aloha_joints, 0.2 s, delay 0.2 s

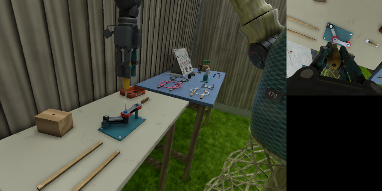R joints 148 18 28 113 -38 -52 70, 661 -109 247, 0 0 -100, -44 -90 0, 25. Torso joints 594. Camera 609 415 369, -2 -93 -38, -100 0 6
[2.591, 0.309, 0.496, 1.966, -0.657, -0.901, 1.213, 0.22, 0.594]

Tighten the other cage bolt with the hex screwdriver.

[2.493, 0.444, 0.653, 1.964, -0.855, -1.020, 0.532, 0.00, 0.595]
